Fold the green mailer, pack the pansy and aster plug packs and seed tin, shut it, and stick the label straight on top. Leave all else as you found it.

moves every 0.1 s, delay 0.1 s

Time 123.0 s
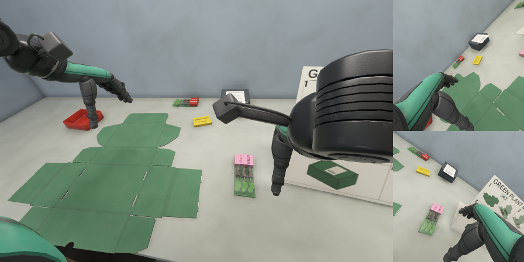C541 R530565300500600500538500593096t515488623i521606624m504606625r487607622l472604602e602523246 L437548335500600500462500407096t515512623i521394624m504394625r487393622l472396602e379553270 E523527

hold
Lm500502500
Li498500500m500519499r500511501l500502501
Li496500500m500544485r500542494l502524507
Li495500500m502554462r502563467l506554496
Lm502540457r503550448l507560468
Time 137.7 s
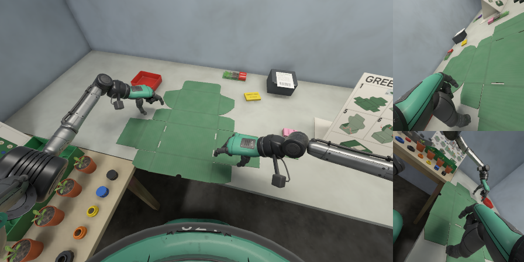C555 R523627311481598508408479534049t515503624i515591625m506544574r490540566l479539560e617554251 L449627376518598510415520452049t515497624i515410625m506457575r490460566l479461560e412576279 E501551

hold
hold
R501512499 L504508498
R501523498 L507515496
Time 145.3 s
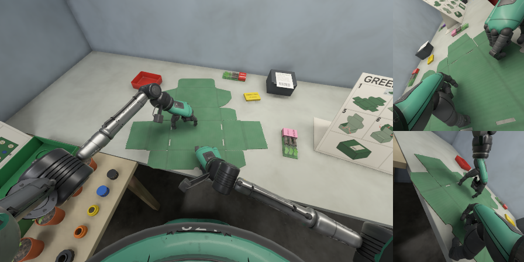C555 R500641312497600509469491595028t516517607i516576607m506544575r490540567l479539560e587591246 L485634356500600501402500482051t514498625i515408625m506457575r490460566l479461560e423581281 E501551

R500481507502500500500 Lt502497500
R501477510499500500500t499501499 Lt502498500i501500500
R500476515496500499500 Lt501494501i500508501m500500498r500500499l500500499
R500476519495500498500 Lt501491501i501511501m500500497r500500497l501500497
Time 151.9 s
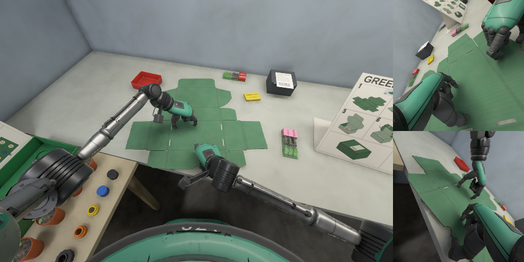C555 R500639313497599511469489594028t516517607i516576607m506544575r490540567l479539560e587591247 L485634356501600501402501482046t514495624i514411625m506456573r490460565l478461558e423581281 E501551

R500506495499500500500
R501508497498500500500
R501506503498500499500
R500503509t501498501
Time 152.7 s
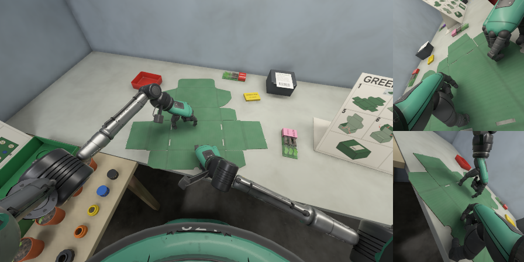C555 R500641313498600509469491595029t516516607i516576607m506544575r490540567l479539560e586591247 L485634356501600501402501482046t513495624i514411625m506456573r490460564l478461558e423581281 E501551

hold
R500503505501500501500t500502499
R500502506502500501500
R500498506t500503499
R500494506e502498504
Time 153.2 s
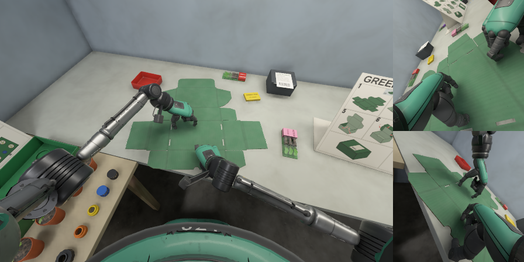C555 R500641313497600510469490595029t517516607i516576607m506544575r490540567l479539560e586591247 L485634356501600501402501482046t513495624i514411625m506456573r490460564l478461558e423581281 E501551

R499491506502500500500e503498504
R499490506503500501500t498504498
R499490506503500501500t498505497
R499490507
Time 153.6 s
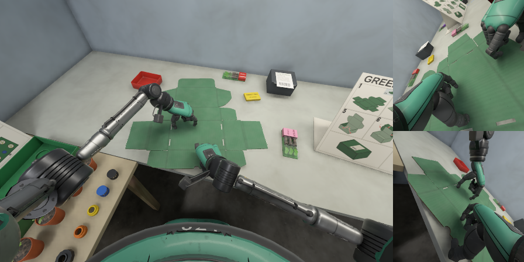C555 R500637314496599512469487594030t517515608i516576607m506544575r490540567l479539560e588590247 L485634356501600501402501482046t513495624i514411625m506456573r490460565l478461558e423581281 E501551

R499492507502500500500t498506497
hold
hold
Rt498505496
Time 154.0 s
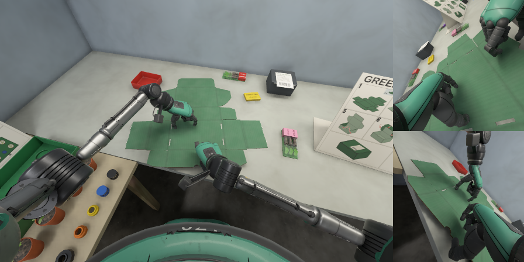C555 R500636314496599514469486594028t517517607i516576607m506544575r490540567l479539560e588590247 L485634356500600501402501482047t513495624i514410625m506456573r490460565l478461558e423581281 E501551

R500499505
R500502501498500500500
R500508493496499499500t500498501
R500511493t501496502
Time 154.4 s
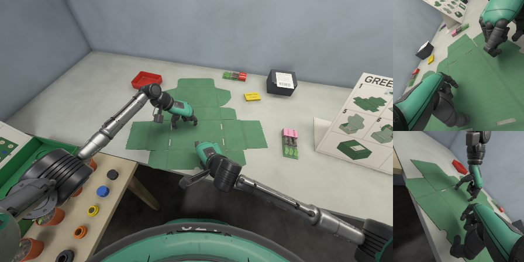C555 R501637313496599512469488594023t515522605i516576607m506544575r490540567l479539560e588590246 L485634356501600501402501482047t513495624i514410625m506456573r490460565l478461558e423581280 E501551

R500513496498500499500t501496502
R500512500
R500508503498500500500
R500504507
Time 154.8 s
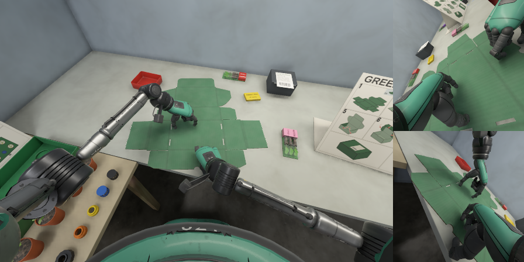C555 R501641312497600509468490594027t516518606i516576607m506544575r490540567l479539560e587591246 L485634356501600501402501482047t513495624i514410625m506456573r490460565l478461558e423581280 E501551

R500503511
R500503509
hold
hold
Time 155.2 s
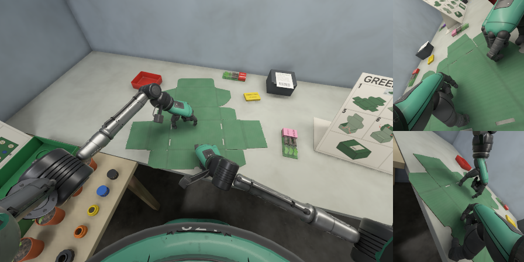C555 R500641314497600508468491594029t517516607i516576607m506544575r490540567l479539560e587591248 L485634357500600501402501482047t513495624i513410625m506456573r490460565l478461558e423581281 E501551

R501502501505500501500
R501501498509500502500
R501501498507500502500t499502499
hold
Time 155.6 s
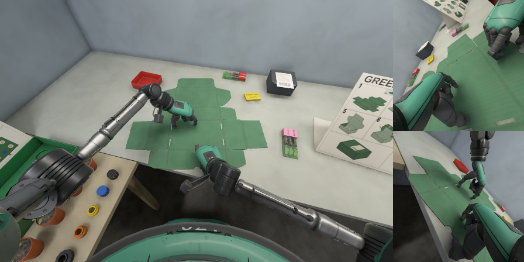C555 R501640313495599516468483593027t516518606i516576607m506544575r490540567l479539560e588591244 L485634356501600501402501482047t513495624i514410625m506456573r490460565l478461558e423581281 E501551

R500502501501500501500
hold
hold
R501504504496500498500t500499500
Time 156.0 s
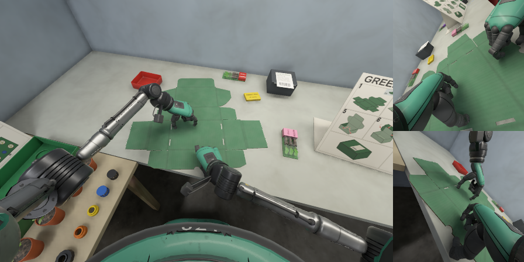C555 R500640313494598517469482593026t516519606i516576607m506544575r490540567l479539560e588591244 L485634356501600501402501482047t513495624i514410625m506456573r490460565l478461558e423581280 E501551

R500505506492500497500
R500504508493500497500
R501501509497500499500t500499500
R501488509
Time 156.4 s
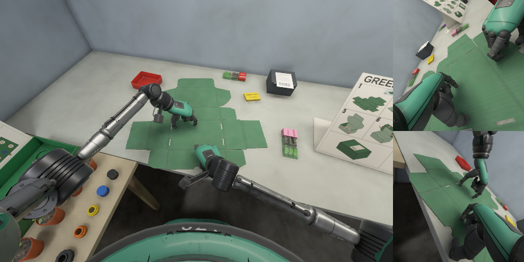C555 R500641314498600508468491594029t517516607i516576607m506544575r490540567l479539560e587591248 L485634356500600501402501482047t513495624i514410625m506456573r490460565l478461558e423581281 E501551

R501474509502500501500t499501500e505495508
R500465508504500501500t498503499e506494508
R500468506505500501500t497504498
R500489494506500502500t499501499
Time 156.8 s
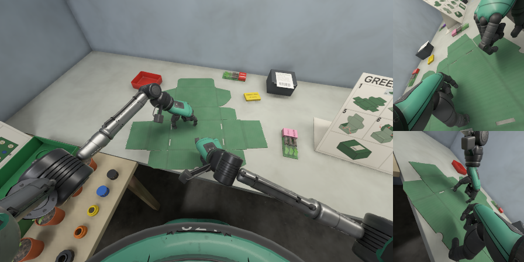C555 R501629316496599513468487594027t516518607i516576607m506544575r490540567l479539560e588589249 L485634356501600501402501482047t513495624i514410625m506456573r490460565l478461558e423581280 E501551

R501511485508500503500
R500527485507500503500t501499500
R500530494506500502500
R500521505
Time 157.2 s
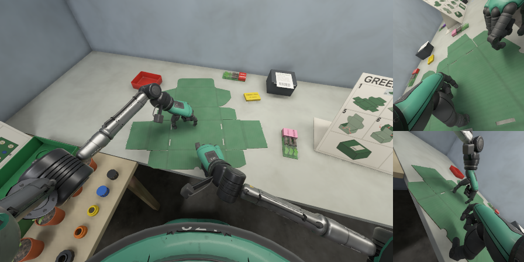C555 R501637311493597523469476592027t516518606i516576607m506544575r490540567l479539560e590590242 L485634356501600501402501482047t513495624i514410625m506456573r490460565l478461558e423581281 E501551

R500509512
R499501511
hold
hold
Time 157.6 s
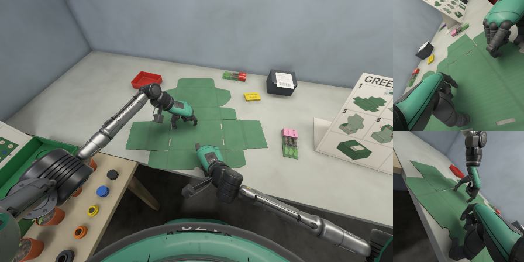C555 R501639314493597523469475592028t516517606i516576607m506544575r490540567l479539560e589591242 L485634356501600501402501482047t513495624i514410625m506456573r490460565l478461558e423581280 E501551

hold
R500500497493500498500
R500499494488500496500
R499498495490500497500e499498512
Re500498507
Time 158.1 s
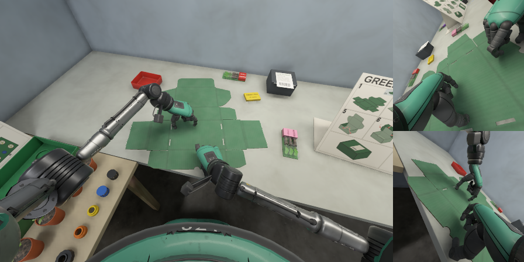C555 R501638312496599514469486594028t516517606i516576607m506544575r490540567l479539560e588590245 L485634356501600501402501482047t513495624i514410625m506456573r490460565l478461558e423581280 E501551

hold
hold
Ri504494503
hold
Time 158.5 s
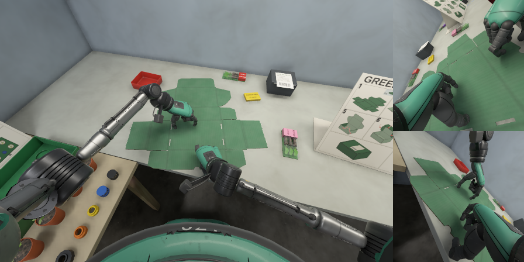C555 R501638312496599512469487594027t516517606i517575608m506544575r490540567l479539560e589590246 L485634356501600501402501482047t513495624i514410625m506456573r490460565l478461558e423581280 E501551

Ri504489496
Ri503489495
Ri502489495
Ri501490494
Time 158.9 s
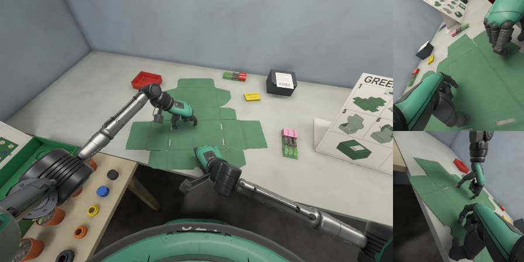C555 R501638312496599512469487594020t516517606i522561605m506544575r490540567l479539560e589590246 L485634356501600501402501482047t513495624i514410625m506456573r490460565l478461558e423581280 E501551

Ri500491493
Ri499492493
Ri499492493
Ri499493492
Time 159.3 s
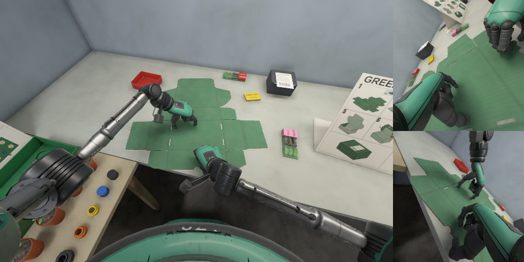C555 R501638312496599512469487594014t516517606i521550596m506544575r490540567l479539560e589590246 L485634356501600501402501482047t513495624i514410625m506456573r490460565l478461558e423581280 E501551

Ri499493493
Ri499494494
R500501502499500499500i499494495
R500507502493500497500i500494495
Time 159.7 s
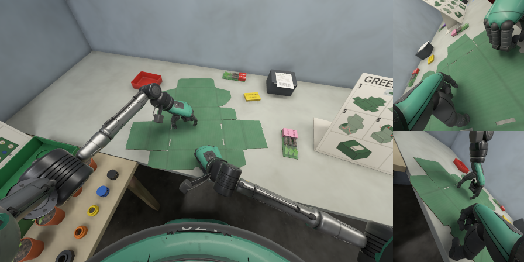C555 R501638312496599512469488594010t516517606i520542587m506544575r490540567l479539560e588590246 L485634356501600501402501482047t513495624i514410625m506456573r490460565l478461558e423581280 E501551

R499512502487500496500i500494495
R499511503489500497500i500495495
R500507504i499495495
R500504505
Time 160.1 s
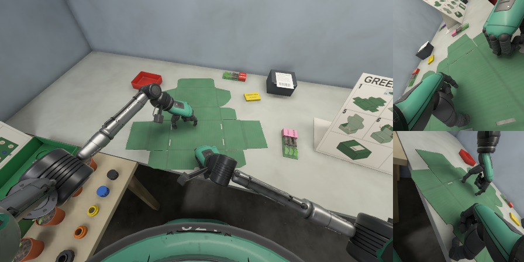C555 R501642312501600499468501595007t516517606i520534581m506544575r490540567l479539560e586591250 L485634356501600501402501482047t513495624i514410625m506456573r490460565l478461558e423581280 E501551

R500504506
R501504508i500499499
R501504508
hold
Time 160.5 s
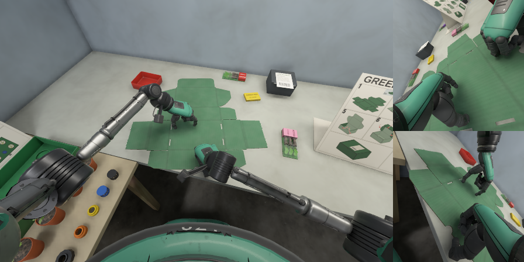C555 R500642314501600499468501595007t517516607i520532579m506544575r490540567l479539560e585591251 L485634357500600501402501482047t513495624i513410625m506456573r490460565l478461558e423581281 E501551

Rt499501500
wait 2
R501504504501500500500
R501502505502500500500
R501498505505500501500
R501493504507500502500
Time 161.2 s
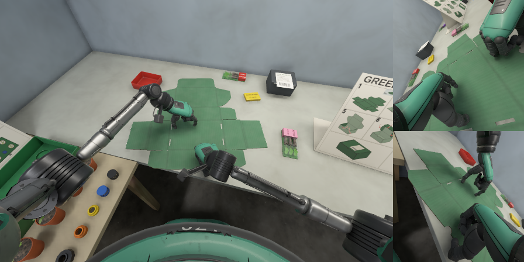C555 R501641314500600501468499595008t518515608i520532579m506544575r490540567l479539560e585591251 L485634356500600501402501482047t513495624i513410625m506456573r490460565l478461558e423581281 E501551

R501488504508500503500
R500484505507500503500
R500482507
R500482509502499500500
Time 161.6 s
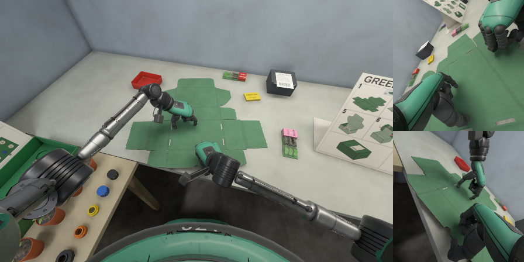C555 R501636315497599510469490594007t517516608i520532579m506544575r490540567l479539560e587590249 L485634356500600501402501482047t513495624i514410625m506456573r490460565l478461558e423581281 E501551

R500488507
R500496503500500500500
hold
R500500501
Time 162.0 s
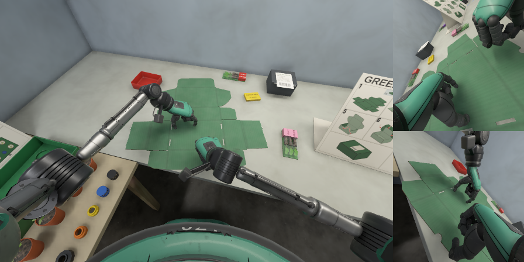C555 R501632316497599510468489594006t516517607i520532579m506544575r490540567l479539560e587590250 L485634356501600501402501482047t513495624i514410625m506456573r490460565l478461558e423581280 E501551

hold
hold
R499512492496500499500
R499524484493500498500
R500526486494500498500
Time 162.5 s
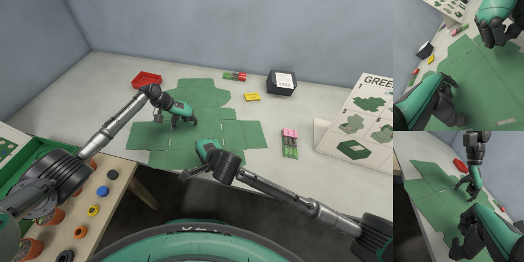C555 R500637313498600505468494595006t516517607i520532579m506544575r490540567l479539560e587590249 L485634356501600501402501482047t513495624i514410625m506456573r490460565l478461558e423581280 E501551

R501520496496500498500
R500512502
R499505505e500499505
R500503506
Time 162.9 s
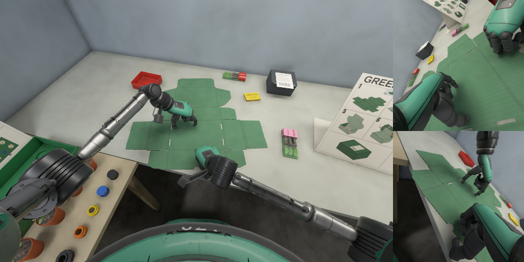C555 R501642312500600502468498595006t516517607i520532579m506544575r490540567l479539560e586591249 L485634356501600501402501482047t513495624i514410625m506456573r490460565l478461558e423581281 E501551

R500503508
R500503508
R500503508
hold
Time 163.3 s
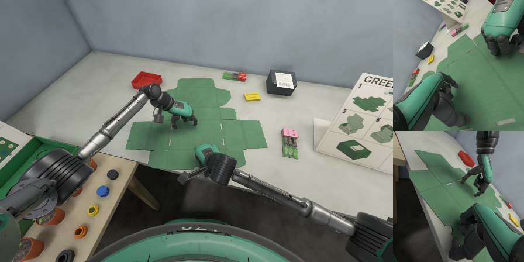C555 R500641313500600502468498595007t516516607i520532579m506544575r490540567l479539560e585591251 L485634357500600501402501482047t513495624i514410625m506456573r490460565l478461558e423581281 E501551

hold
hold
R501502505505500502500
R501501505509500503500
R501501504509500503500
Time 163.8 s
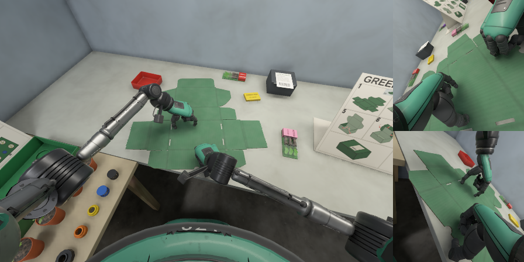C555 R501641314498600505468494595008t517515607i520532579m506544575r490540567l479539560e587591249 L485634357500600501402501482047t513495624i513410625m506456573r490460565l478461558e423581281 E501551

R500501505
R500498505
R500495505502500500500
R500492505
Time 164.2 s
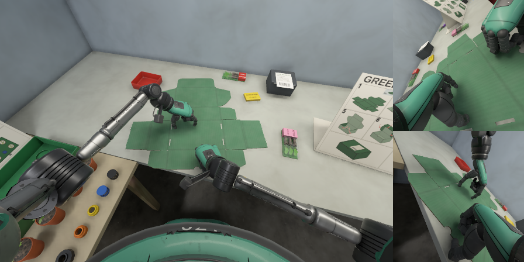C555 R501640314497599511468489594008t517515608i520532579m506544575r490540567l479539560e587590247 L485634356501600501402501482047t513495624i514410625m506456573r490460565l478461558e423581281 E501551

R500490505502500501500
R500490506502500501500
R500491505
R500493501
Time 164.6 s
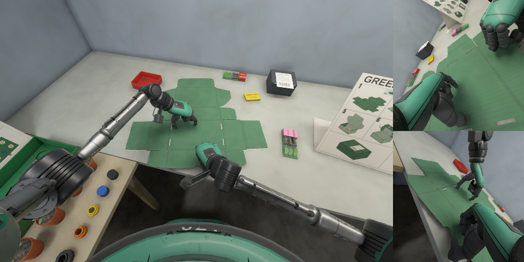C555 R501637314496599513468486594008t518514608i520532579m506544575r490540567l479539560e588590247 L485634356501600501402501482047t513495624i514410625m506456573r490460565l478461558e423581281 E501551

R500497496
R500505492501500500500
R500509492
R500508496501500501500
